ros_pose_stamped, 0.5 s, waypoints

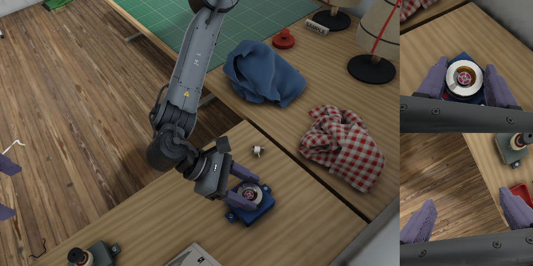R 537 -6 955, -1 23 -97, 95 31 7, 94. L 516 472 845, 20 79 -58, 97 -24 1, 54. Base. Camera 772 414 1408, -60 -7 -79, 1 100 -10
right_pose: {position: {x: 0.5366, y: -0.0060, z: 0.9555}, orientation: {x: -0.578, y: -0.807, z: -0.093, w: 0.071}}
right_gripper: {position: 0.0940}
left_pose: {position: {x: 0.5157, y: 0.4720, z: 0.8449}, orientation: {x: -0.698, y: -0.548, z: -0.365, w: 0.281}}
left_gripper: {position: 0.0544}
base: {forward: 0.0000, left: 0.0000, turn_left: 0.000}

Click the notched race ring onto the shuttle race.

right_pose: {position: {x: 0.5348, y: -0.0080, z: 0.9554}, orientation: {x: -0.579, y: -0.807, z: -0.092, w: 0.071}}
left_pose: {position: {x: 0.5151, y: 0.4720, z: 0.8440}, orientation: {x: -0.705, y: -0.546, z: -0.359, w: 0.277}}
left_gripper: {position: 0.0425}
base: {forward: 0.0000, left: -0.0001, turn_left: 0.000}
